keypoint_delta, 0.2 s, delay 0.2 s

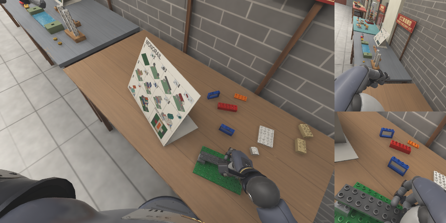R 221 629 186, -24 96 11, 39 -1 92, 16, tips 17 25 107, 17 67 108, 6 45 63, -10 42 56, -22 42 51. L -278 121 370, 54 56 63, 72 8 -69, 96, tips 15 12 123, 21 -106 124, 4 -106 125, -13 -107 122, -28 -104 102. Base. Head 13 55. Camera 681, 0 82 57, 100 0 0

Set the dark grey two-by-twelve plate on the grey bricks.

R493515492509501519500501490t500505499i501493497m500500500r500500500l500500500 L500500500
